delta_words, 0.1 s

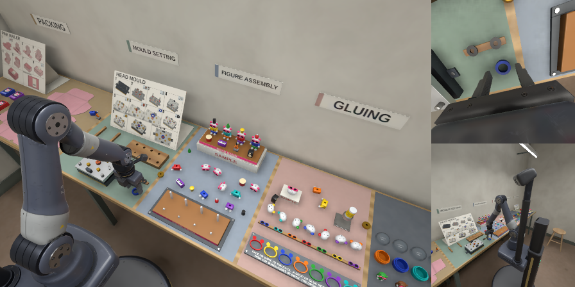R -344 903 561, 0 100 0, 89 0 -46, 54. Base. Camera 1736, 0 74 67, 100 0 0

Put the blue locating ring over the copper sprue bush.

R down 3 away 1 B500500500
